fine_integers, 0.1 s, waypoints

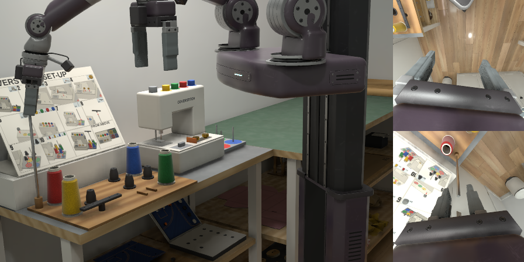R 645 -210 289, 19 -2 -98, 7 100 0, 35. L 374 182 432, 0 0 -100, -40 92 0, 94. Base. Camera 582 1254 537, -26 -94 -23, -96 27 -3
64511,-21004,28857,959,29497,-155,3478,37397,18188,43236,6360,-30749,-22,9400,0,0,0

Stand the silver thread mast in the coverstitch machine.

64511,-21004,27457,955,29563,-141,3478,37413,18115,43244,6174,-30836,-61,9400,-9,3,2
